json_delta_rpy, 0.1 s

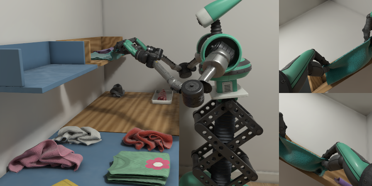R 589 -74 406, 92 27 -27, 27 6 96, 0, tips 14 38 125, 24 49 125, 7 50 126, -10 42 56, -22 42 51. L 594 125 402, 92 -26 -28, -27 9 -96, 0, tips 15 -41 125, 26 -50 126, 6 -49 125, -10 -43 56, -22 -42 51. Base. Camera 242 1557 511, 15 -96 -23, -99 -15 0

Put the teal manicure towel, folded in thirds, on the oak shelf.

{"right": {"position": {"x": 5.0, "y": 0.1, "z": 7.2}, "rotation": {"roll": -1.2, "pitch": 3.1, "yaw": 0.0}}, "left": {"position": {"x": 5.3, "y": 0.1, "z": 7.3}, "rotation": {"roll": 0.9, "pitch": 3.3, "yaw": 0.2}}}
